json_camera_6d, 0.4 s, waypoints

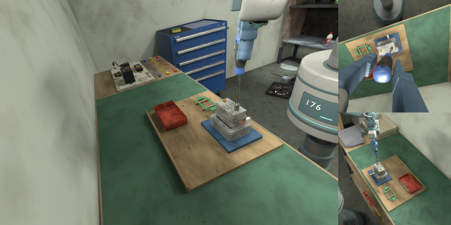R 189 -147 428, 9 80 60, -20 60 -77, 43. Base. Camera 1317, -16 -80 -57
{"arm": {"position": [0.189, -0.147, 0.428], "rotation": [0.976, 0.045, -0.213, -0.196, 0.603, -0.773], "gripper": 0.043}, "base": [0.000, 0.000, 0.000]}

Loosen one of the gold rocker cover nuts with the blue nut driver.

{"arm": {"position": [0.173, -0.151, 0.437], "rotation": [0.386, 0.480, -0.788, -0.907, 0.353, -0.230], "gripper": 0.043}, "base": [0.000, 0.000, 0.000]}
